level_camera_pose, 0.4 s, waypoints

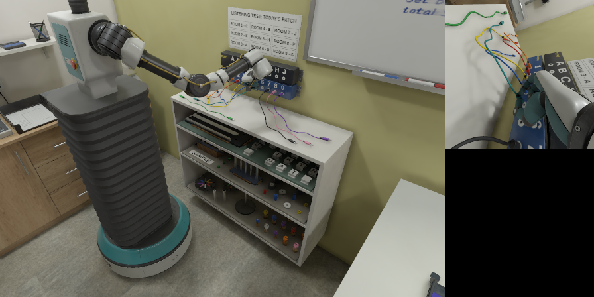R 138 590 1356, 30 82 48, -74 -11 66, 1, tips 17 34 107, 19 57 108, 7 45 62, -10 43 55, -22 42 50. Base. Camera 1549, -2 58 81, 100 3 0
R534648589530582548426489566001t500500500i500500500m500500500r500500500l500500500 B500500500

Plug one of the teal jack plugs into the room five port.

R535647590530582548426489566000t501510494i502491494
